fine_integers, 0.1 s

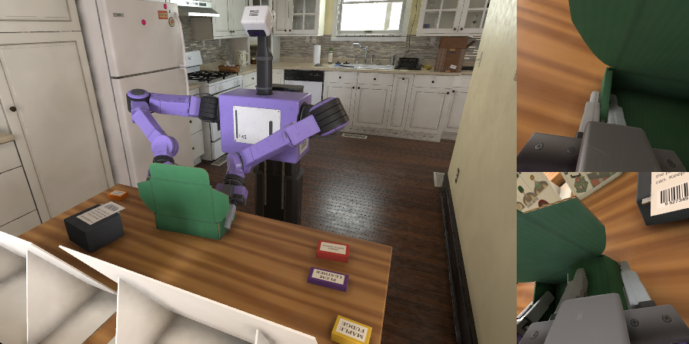R 535 -151 79, 70 38 -60, 12 -90 -43, 52. L 505 65 31, 73 12 -67, 14 -99 -2, 13. Base. Camera 1225 523 582, -83 -39 -41, -42 91 -1
53487,-15067,7856,-24634,800,-10675,5160,50466,6528,3101,-27967,-1917,-12434,1339,0,0,0

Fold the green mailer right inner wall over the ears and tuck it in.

53555,-13370,6614,-26101,-206,-11406,3764,50825,6588,2241,-27880,-2023,-12419,944,-2,0,-5
